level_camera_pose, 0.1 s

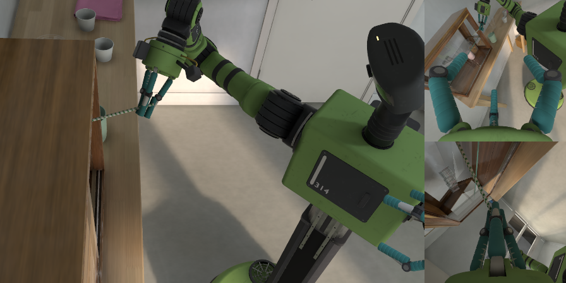R -56 701 674, -29 69 -66, 20 72 67, 9. L 353 560 371, -63 35 69, 73 -2 68, 102. Camera 2085, 10 75 65, 99 -13 0
R486675419471569434520572567009 L588640343437535569573498568102

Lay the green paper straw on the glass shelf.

R481679418465575444508562578000
